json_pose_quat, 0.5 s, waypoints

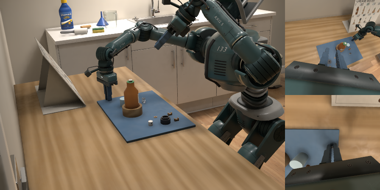R 572 -175 22, 1 0 -100, 26 -97 0, 9. L 456 181 329, 60 -35 -72, -49 -87 2, 23. Base. Camera 914 1302 613, -30 -88 -36, -94 35 -6
{"right": {"position": [0.572, -0.175, 0.022], "rotation": [0.001, -0.992, -0.129, -0.005], "gripper": 0.009}, "left": {"position": [0.456, 0.181, 0.329], "rotation": [0.103, 0.899, -0.230, 0.357], "gripper": 0.023}, "base": [0.000, 0.000, 0.000]}

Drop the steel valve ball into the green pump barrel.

{"right": {"position": [0.570, -0.166, 0.054], "gripper": 0.005}}
